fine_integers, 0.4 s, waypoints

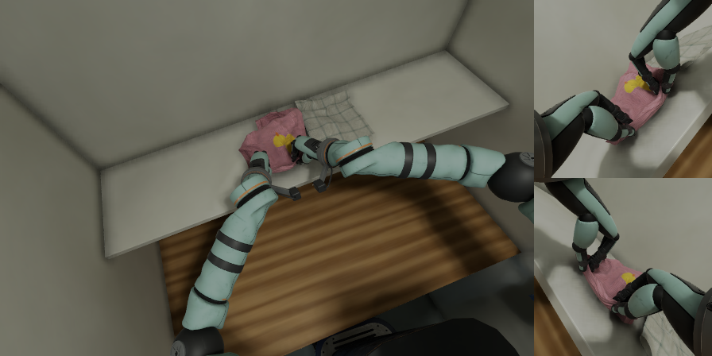R 589 112 385, 25 21 -95, 89 35 31, 1, tips 12 32 105, 19 44 106, 3 48 104. L 583 197 385, 28 -14 -95, -95 13 -30, 0, tips 13 -31 105, 18 -43 106, 1 -44 105. Base. Camera 182 242 1003, 52 -6 -85, -28 -95 -11
58859,11246,38487,16763,25009,4827,75,1247,3247,10500,1850,4357,10597,302,4807,10434,58314,19689,38455,-19459,22637,-4439,0,1259,-3104,10534,1812,-4294,10577,101,-4395,10470,0,0,0

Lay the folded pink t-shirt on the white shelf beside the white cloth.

58809,11265,38238,16750,25074,4821,0,1447,4846,9700,1750,3556,10197,402,4707,10234,58228,19664,38273,-19413,22609,-4514,0,1459,-4904,9734,1712,-3394,10077,301,-4295,10270,-14,58,-1
